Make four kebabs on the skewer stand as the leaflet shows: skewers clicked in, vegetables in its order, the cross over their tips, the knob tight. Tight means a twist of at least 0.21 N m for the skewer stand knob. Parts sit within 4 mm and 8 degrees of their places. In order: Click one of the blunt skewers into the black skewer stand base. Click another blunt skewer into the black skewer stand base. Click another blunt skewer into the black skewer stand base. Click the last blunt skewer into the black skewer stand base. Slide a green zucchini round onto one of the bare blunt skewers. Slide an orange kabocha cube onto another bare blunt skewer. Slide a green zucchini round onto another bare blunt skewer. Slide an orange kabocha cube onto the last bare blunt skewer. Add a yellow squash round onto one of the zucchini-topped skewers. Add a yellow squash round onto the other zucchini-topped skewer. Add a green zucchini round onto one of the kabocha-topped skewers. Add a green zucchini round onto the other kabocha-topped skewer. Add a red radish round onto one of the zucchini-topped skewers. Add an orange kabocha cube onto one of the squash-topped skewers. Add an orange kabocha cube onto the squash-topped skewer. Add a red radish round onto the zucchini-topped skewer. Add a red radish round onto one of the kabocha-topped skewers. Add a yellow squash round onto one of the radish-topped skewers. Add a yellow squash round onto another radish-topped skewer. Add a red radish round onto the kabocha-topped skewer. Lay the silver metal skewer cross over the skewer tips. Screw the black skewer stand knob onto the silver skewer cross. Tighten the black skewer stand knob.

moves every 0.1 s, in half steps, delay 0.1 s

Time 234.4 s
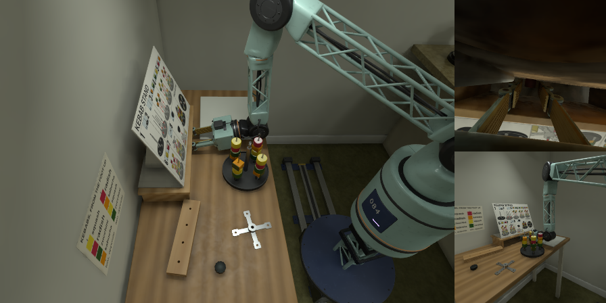C550 R459712438403524491509500400047e538574447

R500502500498500500460
R500500500500500500466
hold
R500500500
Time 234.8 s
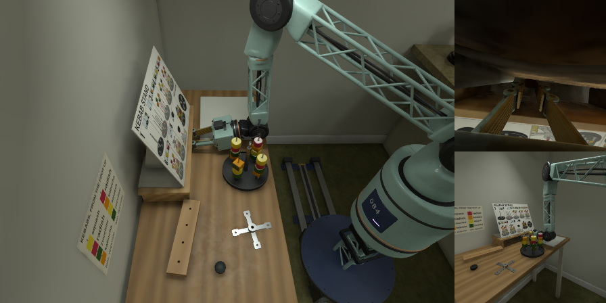C550 R459713438403524491509500400031e538575447

hold
hold
R514496502
R530492503
R546486503
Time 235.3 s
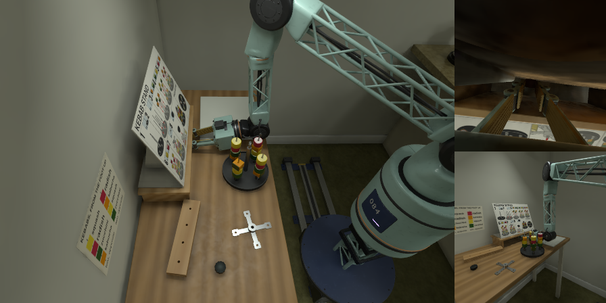C550 R459713438403524492509500400030e538574447

R554486503
R558486505
R558486507
R556486505
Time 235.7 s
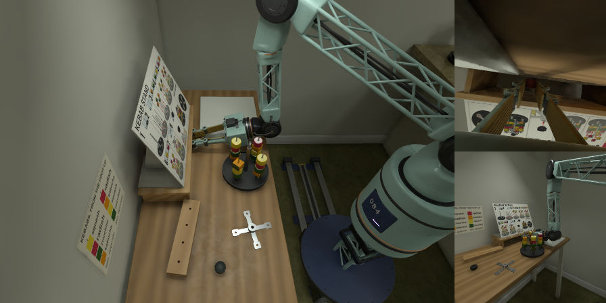C550 R471710439403525492508500400030e542571452

R556486503
R552488505498496500500
R546486507498492500500
R534482509500480498500
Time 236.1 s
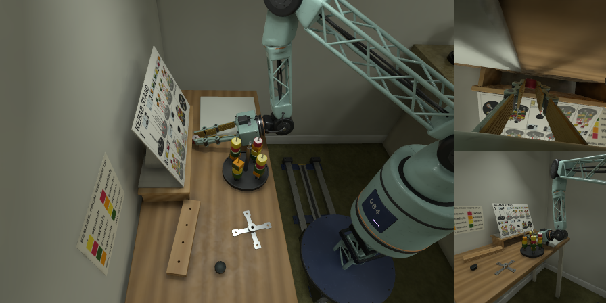C550 R484706440403525492509500400030e547569458

R526478511500470496500
R528476515500462494500
R530474517502458492500
R532472519504456490500
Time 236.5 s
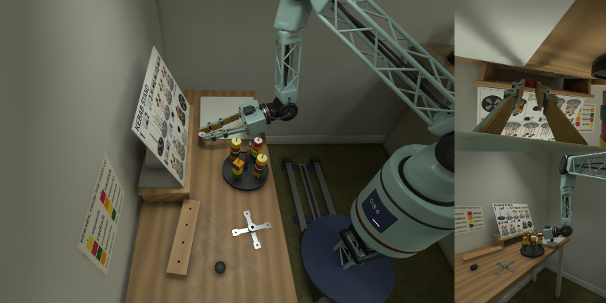C550 R490702442407527473528500404030e559563469

R530472517504458488500
R530474517506460486500
R528474515510462484500
R528476515512462484500
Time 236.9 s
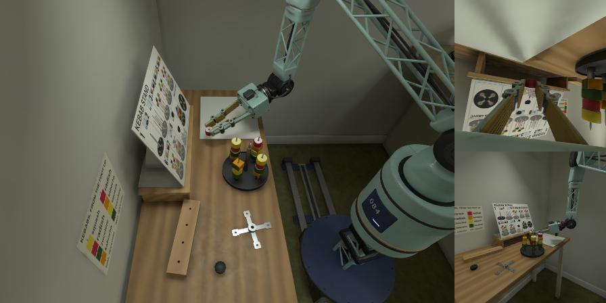C550 R496696446421534449554500416030e573551476

R526474515514464484500
R526474515514464486500
R526474513516464486500
R526476513516466486500
